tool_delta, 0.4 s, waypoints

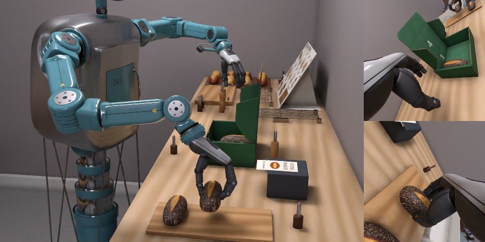R 77 510 1114, -10 96 -27, 99 5 -16, 35, tips 15 21 124, 21 70 125, 4 71 125. L 196 395 1862, 9 98 -16, -49 18 86, 70, tips 15 -4 124, 21 -89 125, 4 -89 125. Base. Camera 593, 0 28 96, 100 0 0

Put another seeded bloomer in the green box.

R503491402500501499485t500503500i500499501m500499500 L500500500500500500501t500500500i500500500m500500500 B500500500
